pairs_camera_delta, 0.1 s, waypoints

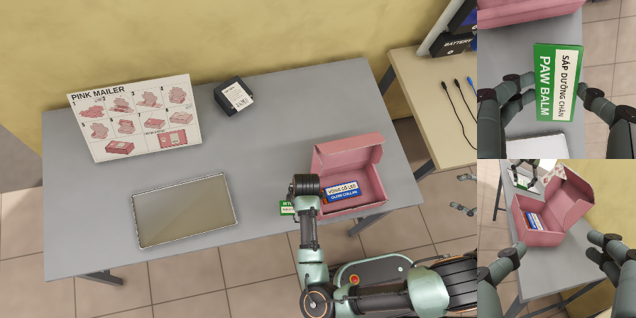R 715 107 1239, -92 -23 31, 19 -97 -16, 72, tips 0 -45 146, 12 44 147, -12 44 147. L 192 165 1311, 0 38 93, 2 93 -38, 45, tips 0 31 145, 12 -31 146, -12 -31 146. Base. Camera 2185, 1 -38 -93

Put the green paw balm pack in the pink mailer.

R: position x=+6 y=-6 z=+25 rotation rx=+13.4 ry=+0.2 rz=-13.4 grip=-8 thumb thumb_x=+0 thumb_y=+5 thumb_z=+0 index index_x=+0 index_y=-3 index_z=+0 middle middle_x=+0 middle_y=-3 middle_z=+0 | L: position x=+116 y=-13 z=-11 rotation rx=+7.9 ry=+0.8 rz=+2.9 grip=-14 thumb thumb_x=+0 thumb_y=-13 thumb_z=-3 index index_x=+0 index_y=+10 index_z=-2 middle middle_x=+0 middle_y=+10 middle_z=-1 | base forward=+0 left=+0 turn_left=+0.0
